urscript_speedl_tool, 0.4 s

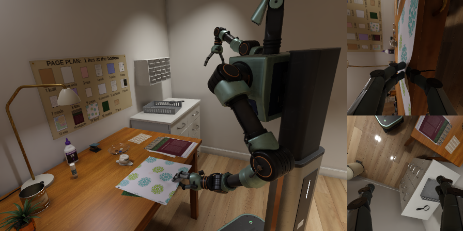R 312 123 1484, -16 99 2, -99 -16 -5, 126, tips 0 -75 146, 12 74 147, -12 74 147. L -28 628 785, -87 21 45, 19 98 -10, 0, tips 0 8 146, 12 -6 148, -12 -5 148. Base. Camera 640, -2 33 94, 100 6 0

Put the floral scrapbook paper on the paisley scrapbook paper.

speedl(in_tool([0.000, 0.000, 0.000, 0.00, 0.00, 0.00]), a=5) # right
rq_move(0) # right
set_thumb([0.000, 0.000, 0.000]) # right
set_index([0.000, 0.000, 0.000]) # right
set_middle([0.000, 0.000, 0.000]) # right
speedl(in_tool([-0.001, -0.088, 0.019, -0.39, -0.02, -0.01]), a=5) # left
rq_move(255) # left
set_thumb([0.000, -0.001, -0.002]) # left
set_index([0.000, 0.004, -0.001]) # left
set_middle([0.000, 0.002, -0.002]) # left
set_base([0.000, 0.000, 0.000])
